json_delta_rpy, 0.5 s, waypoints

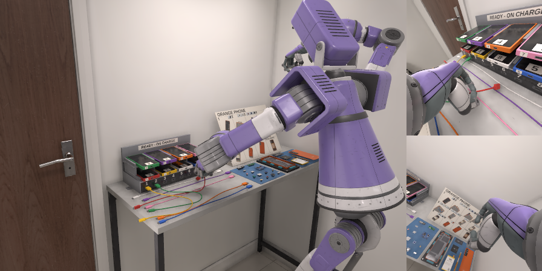R 400 -274 1332, 0 0 -100, 100 0 0, 11, tips 17 28 106, 17 66 108, 6 43 74, -10 40 66. L 454 229 899, 26 -13 -96, -42 -91 1, 0, tips 18 -39 106, 19 -51 108, 7 -45 64, -10 -43 57. Base. Camera -479 1000 1428, 74 -61 -27, -63 -77 1

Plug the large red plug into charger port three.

{"right": {"position": {"x": 0.7, "y": -0.1, "z": 0.3}, "rotation": {"roll": 0.0, "pitch": 0.0, "yaw": -0.1}, "grip": 0.11, "thumb": {"thumb_x": -0.5, "thumb_y": 0.0, "thumb_z": -1.2}, "index": {"index_x": -0.1, "index_y": 0.1, "index_z": 0.0}, "middle": {"middle_x": -0.5, "middle_y": 0.3, "middle_z": -0.1}, "ring": {"ring_x": -0.1, "ring_y": -0.2, "ring_z": 0.7}}, "left": {"position": {"x": -15.8, "y": -19.4, "z": 0.0}, "rotation": {"roll": -0.1, "pitch": 0.0, "yaw": -20.7}, "thumb": {"thumb_x": 0.4, "thumb_y": -4.8, "thumb_z": -2.2}, "index": {"index_x": 0.6, "index_y": 5.2, "index_z": -3.3}, "middle": {"middle_x": 0.0, "middle_y": 0.1, "middle_z": -0.6}, "ring": {"ring_x": 0.1, "ring_y": 0.8, "ring_z": -0.4}}, "base": {"forward": 0.2, "left": -0.1, "turn_left": 0.0}}
